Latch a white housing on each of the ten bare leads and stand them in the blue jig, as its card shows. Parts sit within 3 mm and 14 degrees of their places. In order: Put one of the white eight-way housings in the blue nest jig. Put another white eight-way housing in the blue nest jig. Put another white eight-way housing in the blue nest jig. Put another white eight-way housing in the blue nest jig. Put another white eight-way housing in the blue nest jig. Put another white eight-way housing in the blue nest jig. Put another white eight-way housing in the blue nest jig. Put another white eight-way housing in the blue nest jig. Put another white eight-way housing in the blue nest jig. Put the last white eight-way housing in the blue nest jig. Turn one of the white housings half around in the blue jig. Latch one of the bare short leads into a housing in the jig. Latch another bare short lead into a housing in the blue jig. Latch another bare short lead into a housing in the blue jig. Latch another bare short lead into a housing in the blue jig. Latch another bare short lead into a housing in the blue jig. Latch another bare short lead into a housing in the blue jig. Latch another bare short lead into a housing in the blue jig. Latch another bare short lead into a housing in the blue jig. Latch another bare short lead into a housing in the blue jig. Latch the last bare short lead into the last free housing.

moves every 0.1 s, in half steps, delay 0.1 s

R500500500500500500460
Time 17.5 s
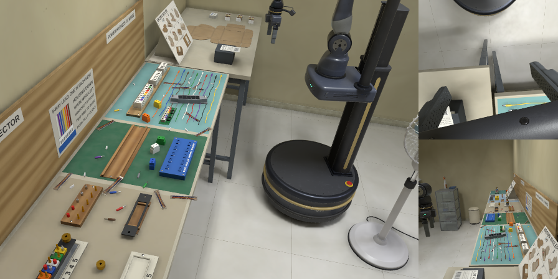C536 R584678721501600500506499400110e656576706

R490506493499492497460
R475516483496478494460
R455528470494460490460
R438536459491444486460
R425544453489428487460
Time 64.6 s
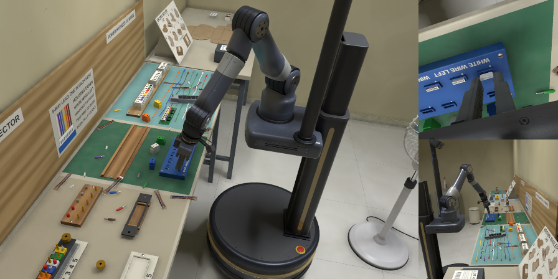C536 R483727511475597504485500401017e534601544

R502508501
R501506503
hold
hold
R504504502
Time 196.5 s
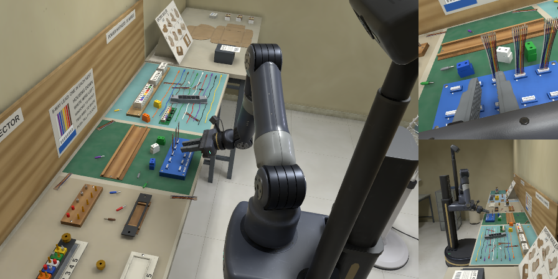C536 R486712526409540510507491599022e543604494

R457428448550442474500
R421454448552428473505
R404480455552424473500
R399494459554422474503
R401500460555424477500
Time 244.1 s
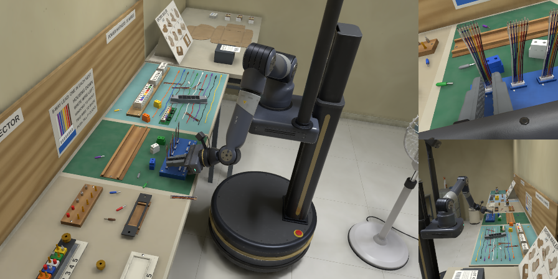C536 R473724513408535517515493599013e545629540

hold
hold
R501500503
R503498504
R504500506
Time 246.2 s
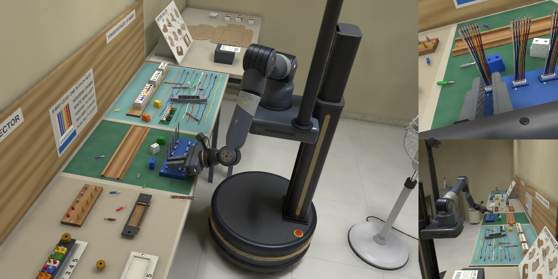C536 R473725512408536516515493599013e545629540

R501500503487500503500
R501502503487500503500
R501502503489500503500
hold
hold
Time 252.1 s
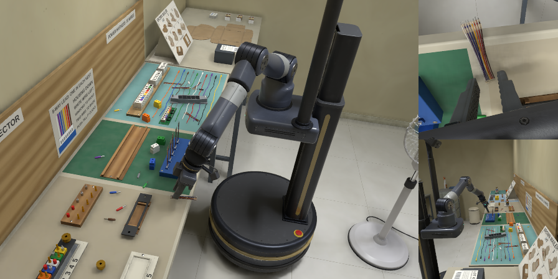C536 R483734480466594498505500400027e539631542

hold
hold
hold
R501504503500498500473
hold
hold
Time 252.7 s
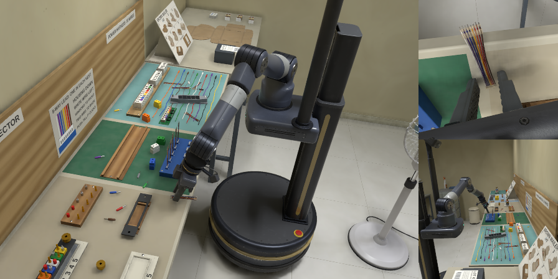C536 R484735481466594498506500400020e539631542

hold
R500500500
R502478501
R502450505501496503500
R507418522514478512500
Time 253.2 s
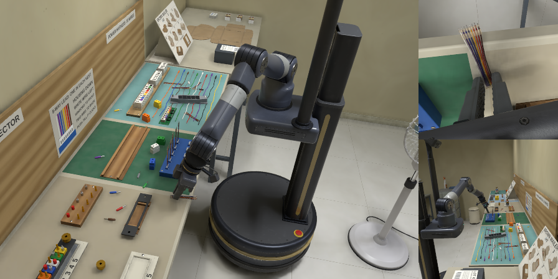C536 R484732480466594498506500400013e540628543

R513406540531458518500
R519414559547444522500
R522434575561436525500
R524458580569432524500
R524476580571432519500
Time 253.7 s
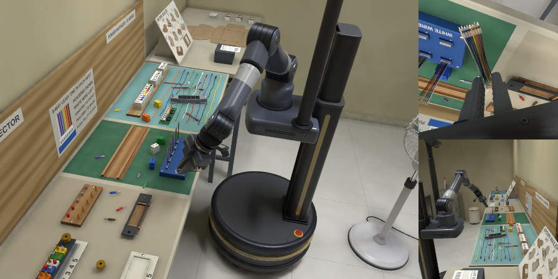C536 R488712494446583512547541422013e550611550

R522488579573436515500
R521494576576438514500
R521498574579438512500
R521500572580440510500
R521500572579442509500
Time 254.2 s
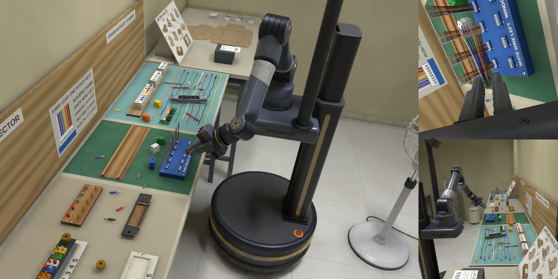C536 R493709515424561524563577504013e557606551

R522502575580442505500
R522504575581446504500
R523508577581448504500
R522520579582450502500
R519530582581454499500
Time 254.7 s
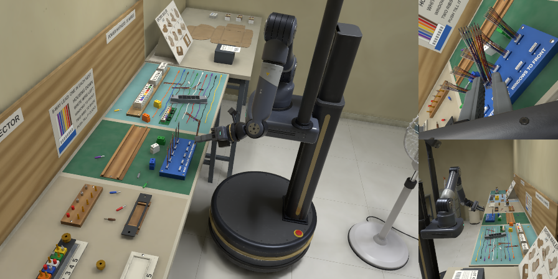C536 R499711535410540517535543583013e560607549

R495542571567468496500
R468546558548482498500
R457536536525492499500
R460518517
R476506508
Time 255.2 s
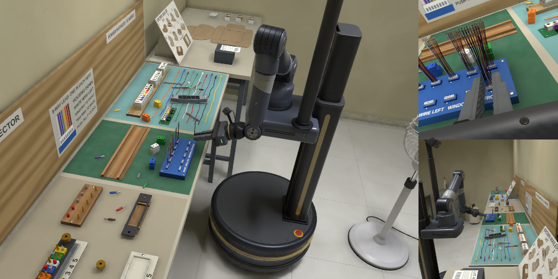C536 R494721550407534514515500599013e549616546

R492500503
hold
hold
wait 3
R504504506505502498500
R505508512509502496500
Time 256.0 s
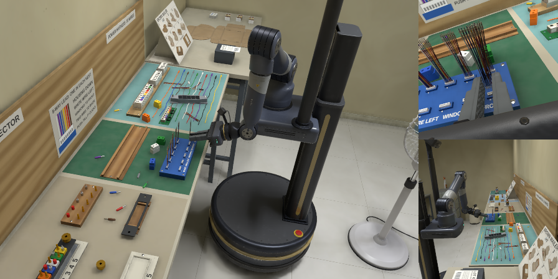C536 R492721550407534514515500599013e548616546

R503510511512502495500
R503508508511502497500
R502508505
R501506503
R499504502
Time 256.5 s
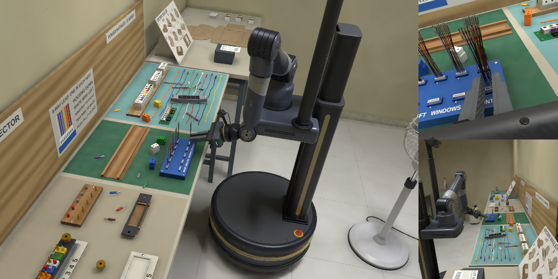C536 R492724552408535518516492598013e548618545

hold
hold
R500502500
R499500497
hold
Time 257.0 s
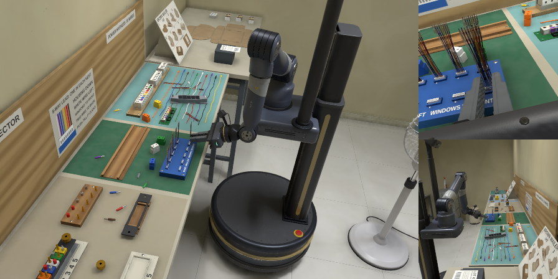C536 R492724552408535519517491598013e548618545

R497500496
R497500496500498500500
R497502496
R497500496
R497500496
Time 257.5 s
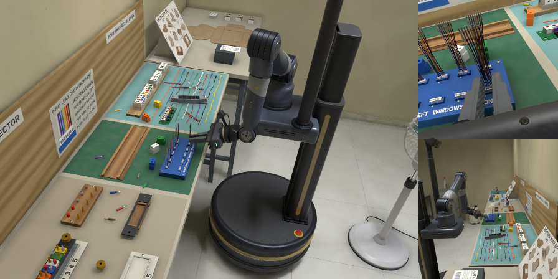C536 R492724551408535518516491598013e547618545

hold
hold
hold
R500500500
R501502498
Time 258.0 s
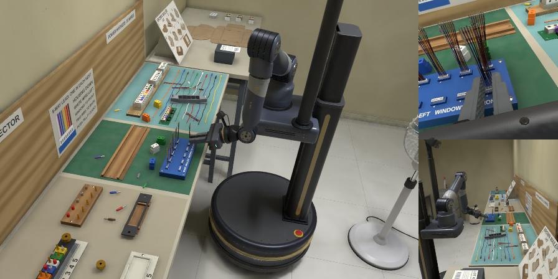C536 R491724550408535518516491598013e547618545

R501502498
R501502498498500499500
R501502498494500499500
R502504501488500501500
R501500503486500502500
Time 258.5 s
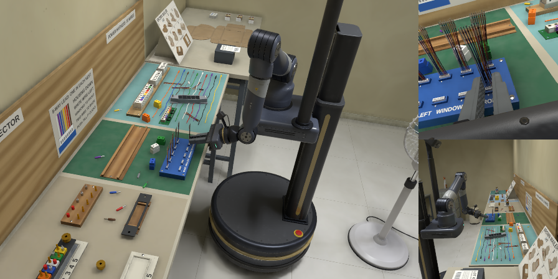C536 R492724550408536517516494598013e547619545

R500500504486500502500
R501498503
R501500503497500501500
hold
hold
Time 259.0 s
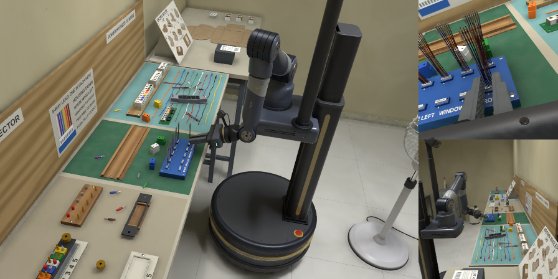C536 R492725550408536514516502599013e547618545

hold
R502502501
R502506501
R499508502
R499508502
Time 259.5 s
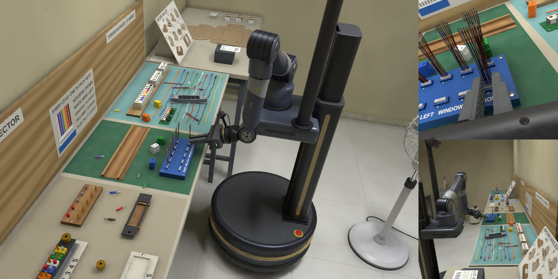C536 R492725550408535515516502599013e547619544

hold
R500506500
hold
hold
R499500502500500500500
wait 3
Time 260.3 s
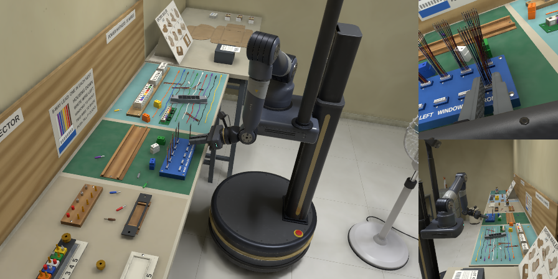C536 R492725550407534515516501599013e547620544

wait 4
R501500503500500500510
R501500503500500500509
hold
hold
R504496500
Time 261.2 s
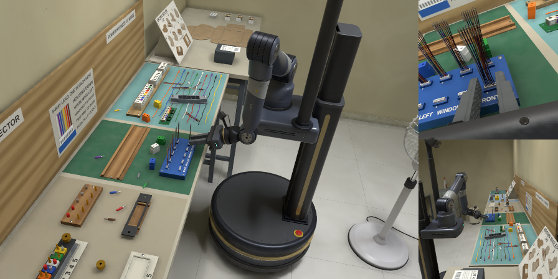C536 R492725550407534515516501599022e547620544

R527492496499498497500
R548484493497498496500
R563456496496498498500
R562434510492504498500
R542436553479518496500
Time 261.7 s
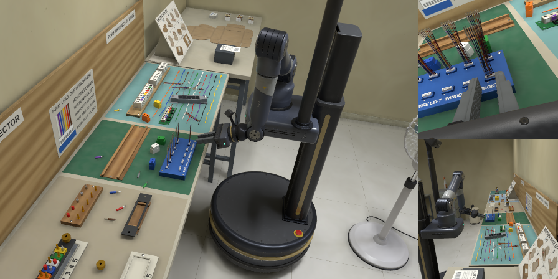C536 R503718549408536513515503599022e559610547

R517452594467536494500
R499468616459554497500
R489484622454566501503
R487494621452574507500
R489496618449580512503
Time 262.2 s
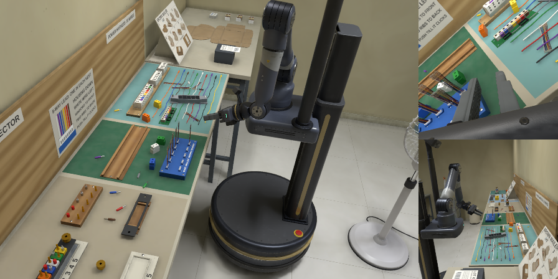C536 R505709576420547537555535576025e554596563

R491498610449584516500
R491500601451584520503
R490500594456582525500
R492500590459582528503
R494500587459584531500
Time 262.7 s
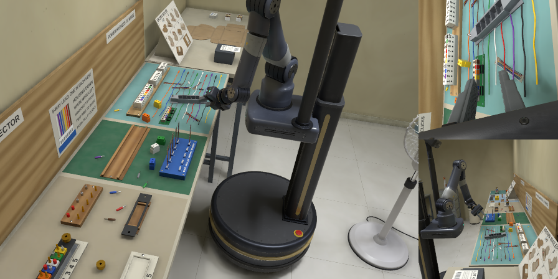C536 R502709604452559565575566495034e543591581

R495498585463584533500
R494498582466584534500
R494500582470584536500
R494498582473586540500
R493498584474586541500
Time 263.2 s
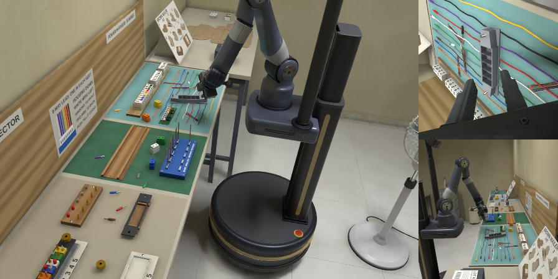C536 R499709626486572568518569430034e538588600

R493500584479586541500
R493500584482586540500
R494498587483586541500
R494500589485586542500
R492504595488588541500
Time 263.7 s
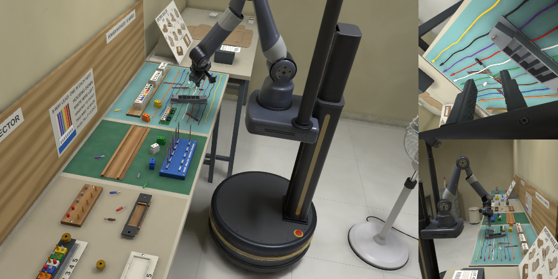C536 R497709649508583555435546439034e537587618

R492510599491588540500
R492522604493586539500
R493532605492582537500
R494540598493572530500
R495540585497558523500
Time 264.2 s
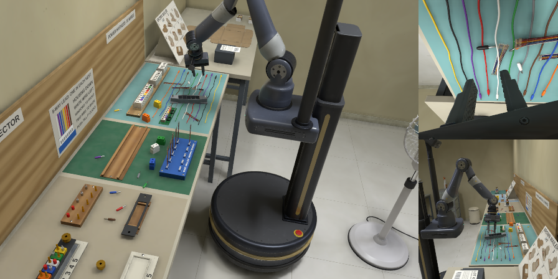C536 R494715677514592537401512508034e532593637

R495534563498540517500
R497522541499524511500
R499510520500512504500
hold
R501500498
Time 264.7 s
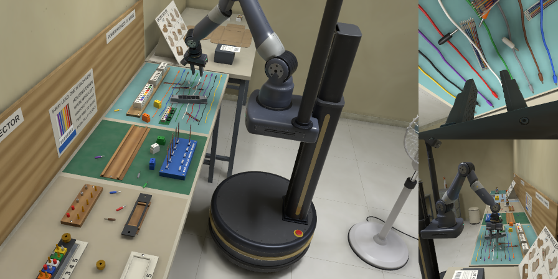C536 R493722689514594531407502536034e529598645

hold
hold
hold
hold
R502498496
hold
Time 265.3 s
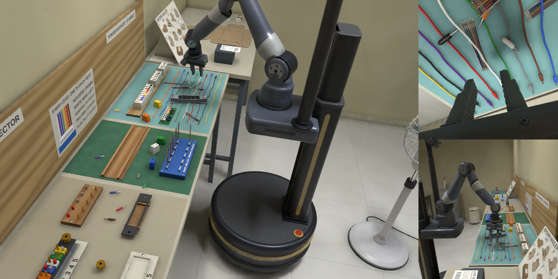C536 R493722689514594531407502536034e529598645

hold
R504502502500500500493
R510510507501498503500
R516520513
R518534514501498503500
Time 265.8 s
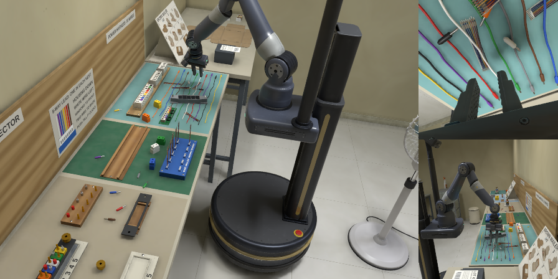C536 R495724690513594532406501535027e529599646

R512546511501496503500
R506546505
R502538501
R500526500
R500518500
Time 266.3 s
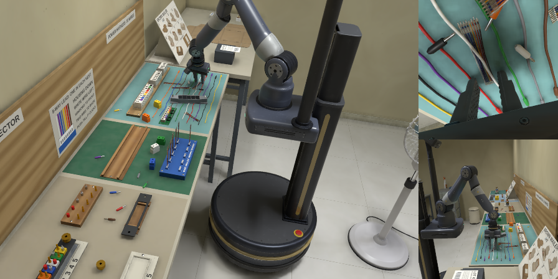C536 R496735692511594532406500533028e525605651

hold
hold
R500508500500498500500
R500506500501496503473
hold
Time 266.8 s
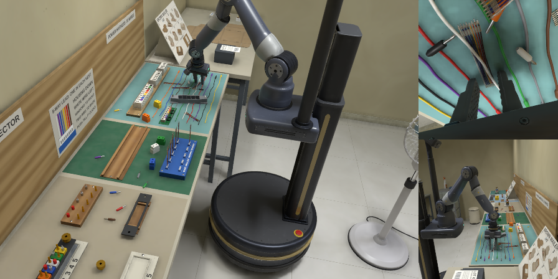C536 R496735692511594533405500532025e525605651

R499504502
hold
hold
hold
R501504507500500500500
R511500526
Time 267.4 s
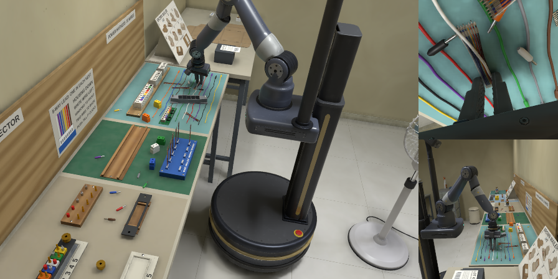C536 R496735692510594533405500531013e525605651

R526492545
R544466536502494496500
R548438511505484494500
R534416466507466486500
R513410428508448480500
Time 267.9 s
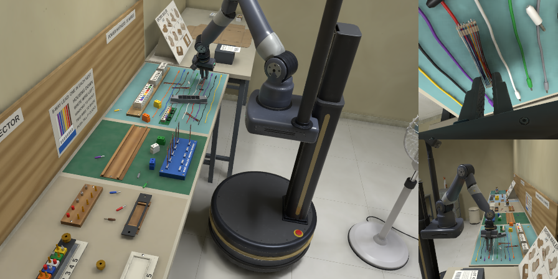C536 R505726698510593536403502523013e535596648

R499414405509434473500
R499426398511426470500
R498444391511418465500
R497462388512412459500
R494480389514410455500
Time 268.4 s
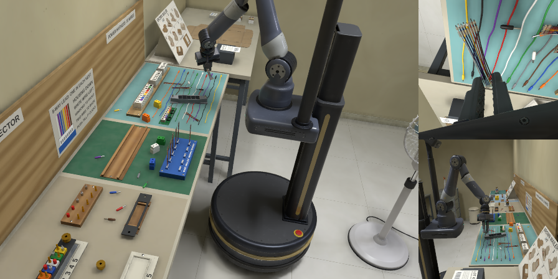C536 R505706671505586551414530458013e546583625

R495492392514410455500
R496500394517410455500
R496502399519410454500
R496502403523412456500
R497502402525410456500
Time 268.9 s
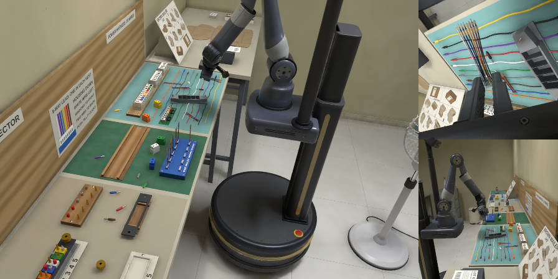C536 R504704643490576564490563423013e546583608

R496502403528410458500
R498502404532412460500
R497502402536412465500
R497502402540412466500
R496502399543414468500
